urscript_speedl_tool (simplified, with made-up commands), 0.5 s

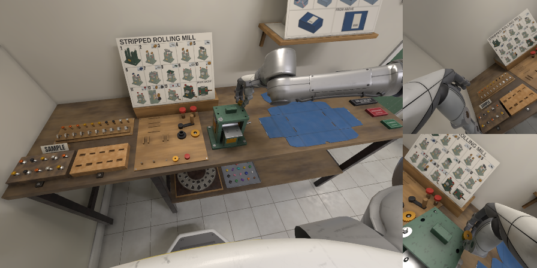R 168 425 508, 0 100 -1, -29 1 96, 16, tips 16 35 134, 26 68 136, 6 65 135, -12 46 60. L -569 153 219, 0 100 0, 16 0 -99, 104, tips 9 10 133, 25 -112 135, 6 -113 135, -11 -113 131. Base. Head -9 51. Camera 600, 0 78 62, 100 0 0

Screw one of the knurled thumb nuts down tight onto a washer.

right: speedl(in_tool([0.003, 0.002, -0.001, 0.00, 0.00, 1.44]), a=5)
right: rq_move(253)
right: set_thumb([0.000, 0.000, 0.002])
right: set_index([0.000, 0.000, 0.000])
right: set_middle([0.000, 0.000, 0.000])
right: set_ring([0.000, 0.000, 0.000])
left: speedl(in_tool([-0.002, -0.001, 0.001, 0.00, 0.00, 0.00]), a=5)
left: rq_move(0)
left: set_thumb([0.000, 0.000, 0.000])
left: set_index([0.000, 0.000, 0.000])
left: set_middle([0.000, 0.000, 0.000])
left: set_ring([0.000, 0.000, 0.000])
set_base([0.000, 0.000, -0.002])
set_head([0.00, 0.00])
